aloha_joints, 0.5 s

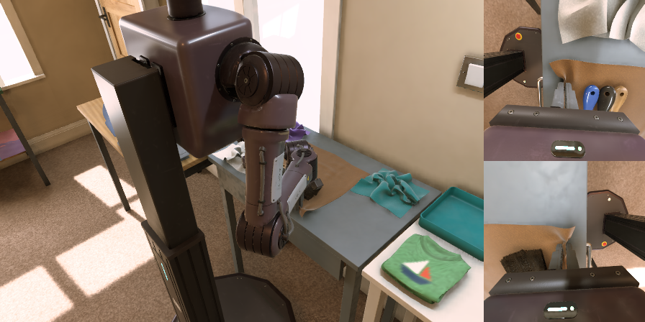R joints -21 13 -24 111 -32 -86 -31, 273 -94 813, 0 0 -100, -100 1 0, 7. L joints -20 13 -25 110 -34 -85 -28, 272 84 813, 0 -1 -100, 100 0 0, 3. Torso joints 847. Base. Camera -316 -679 1613, 45 67 -59, 78 -62 -10
[-0.353, 0.225, -0.444, 1.923, -0.588, -1.489, -0.493, 0.02, -0.373, 0.221, -0.412, 1.934, -0.560, -1.495, -0.542, 0.07, 0.847, 0.000, 0.000, 0.000]

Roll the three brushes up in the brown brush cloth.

[-0.370, 0.176, -0.400, 1.949, -0.610, -1.537, -0.528, 0.03, -0.391, 0.192, -0.384, 1.972, -0.575, -1.535, -0.563, 0.05, 0.847, 0.000, 0.000, 0.000]
